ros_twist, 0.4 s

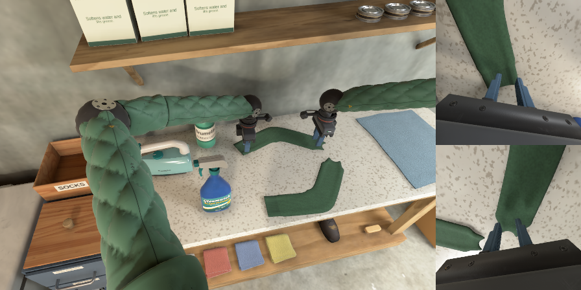R 804 -260 35, 0 0 -100, 100 -5 0, 30. L 813 46 34, 0 0 -100, -100 4 0, 30. Base. Camera 124 222 804, 68 -6 -73, -11 -99 -2

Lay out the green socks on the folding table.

right_twist: {linear: {x: -0.001, y: -0.001, z: -0.041}, angular: {x: 0.01, y: 0.01, z: 0.01}}
right_gripper: {position: 0.030}
left_twist: {linear: {x: -0.001, y: 0.000, z: -0.041}, angular: {x: 0.00, y: 0.00, z: 0.00}}
left_gripper: {position: 0.030}
cmd_vel: {linear: {x: 0.000, y: 0.000}, angular: {z: 0.000}}
